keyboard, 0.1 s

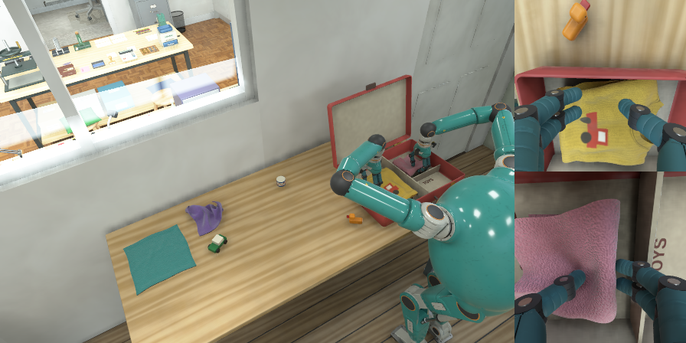R 720 1285 1378, 0 100 1, 48 1 -88, 32, tips 0 -25 146, 12 24 147, -12 24 147. L 412 1173 1168, -1 100 0, -44 -1 90, 40, tips 0 29 145, 12 -28 147, -12 -28 146. Base. Camera 1334, -6 67 74, 100 9 0

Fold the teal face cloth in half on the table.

R> x4 middle 0 -1 0
